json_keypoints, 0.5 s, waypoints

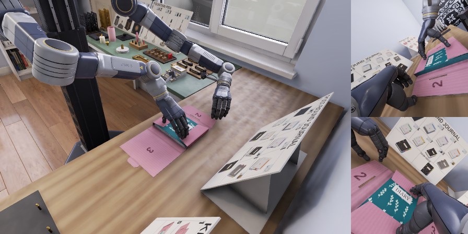R 499 126 783, 2 1 -100, 99 12 2, 96, tips 16 -8 124, 21 106 124, 4 107 125, -13 107 121, -28 105 102. L 557 317 776, 27 -46 -85, -43 73 -53, 30, tips 15 -25 124, 21 -70 125, 4 -70 125, -12 -71 122, -28 -73 109. Base. Camera 899 -300 1324, -52 56 -64, 70 71 5
{"right": {"points": [497.3, 125.2, 902.8, 441.5, 119.0, 781.9, 556.7, 132.8, 783.8], "thumb": [15.6, -7.9, 123.5], "index": [21.3, 105.7, 124.2], "middle": [3.9, 106.5, 125.1], "ring": [-12.5, 106.9, 121.2], "little": [-27.7, 104.9, 101.8]}, "left": {"points": [524.5, 371.2, 877.6, 546.4, 334.7, 762.7, 568.0, 298.4, 789.1], "thumb": [15.0, -25.1, 124.3], "index": [21.0, -70.1, 125.3], "middle": [3.7, -69.8, 125.4], "ring": [-12.3, -70.7, 121.7], "little": [-27.7, -72.6, 108.7]}, "base": [0.0, 0.0, 0.000]}

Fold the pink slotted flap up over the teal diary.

{"right": {"points": [497.2, 125.1, 900.1, 440.8, 118.8, 779.5, 556.0, 132.7, 780.7], "thumb": [14.8, -7.7, 122.8], "middle": [4.7, 105.7, 126.1], "little": [-27.7, 104.9, 101.9]}, "left": {"points": [525.6, 360.2, 876.0, 546.4, 325.3, 759.9, 569.9, 285.8, 788.6], "thumb": [14.8, -20.8, 125.1], "index": [20.6, -70.3, 124.8], "middle": [3.8, -69.9, 125.5], "little": [-27.6, -72.4, 109.6]}, "base": [0.1, 0.0, 0.000]}
